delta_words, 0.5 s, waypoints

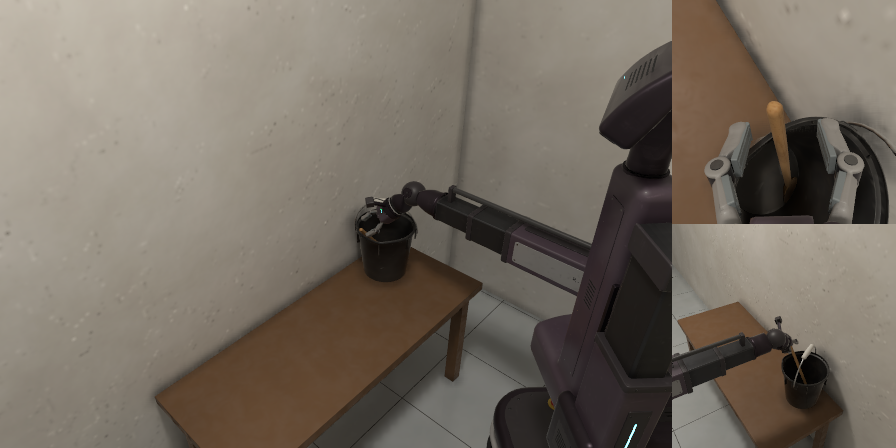R 60 949 1379, -70 69 19, -20 -44 88, 46. Camera 1188, -2 56 83, 100 4 0

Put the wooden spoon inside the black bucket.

R up 59 away 1 tipaway 0
